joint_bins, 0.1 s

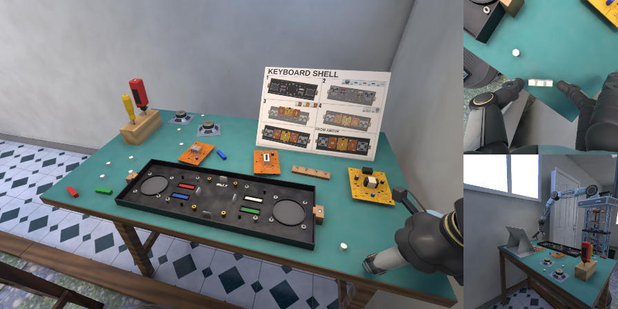R joints 67 85 8 73 18 30 -37, 466 -566 37, 22 22 -95, 72 -69 0, 63, tips 0 -44 176, 30 123 159, 0 42 178, -30 123 159. Torso joints 911. Base. Camera 86 -413 523, 69 41 -60, 48 -88 -4

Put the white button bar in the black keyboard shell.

129 131 129 124 128 130 126 107 128 128 128 128 128 128 128 128 128 128 128 128 128 128 128 128
